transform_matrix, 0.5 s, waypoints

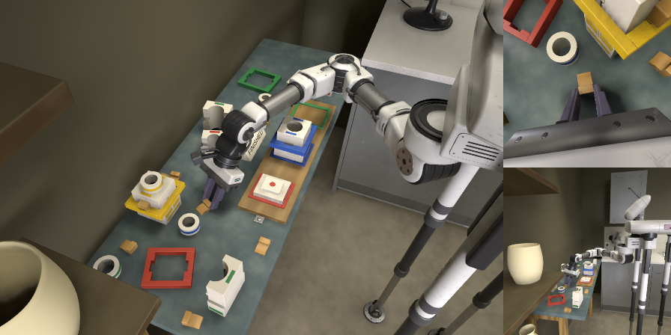R 706 155 16, 20 43 -88, 91 -42 0, 25. Base. Camera 356 678 830, 27 -61 -74, -92 -40 0
matrix: 0.370 0.908 0.198 0.706 0.798 -0.419 0.434 0.155 0.477 -0.002 -0.879 0.016; gripper: 0.025
base: 0.000 0.000 0.000

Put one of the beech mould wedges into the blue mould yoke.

matrix: 0.460 0.866 0.197 0.695 0.741 -0.497 0.452 0.129 0.489 -0.062 -0.870 0.062; gripper: 0.000
